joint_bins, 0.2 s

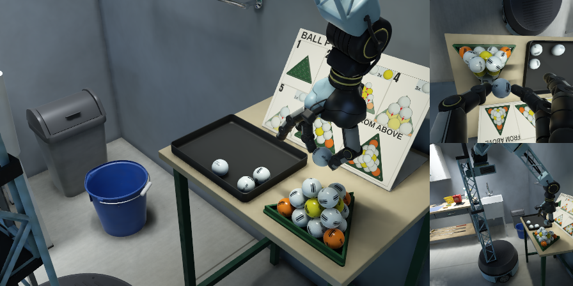R joints 85 81 36 88 -58 37 -96, 416 -547 166, 4 15 -99, 26 95 15, 37, tips 0 -31 176, 30 94 176, 0 29 178, -30 95 176. Torso joints 917. Camera -353 -852 736, 66 51 -56, 59 -80 -3

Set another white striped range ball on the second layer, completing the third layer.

132 134 133 117 126 138 109 38 128 128 128 128 128 128 128 128 128 128 128 128 129
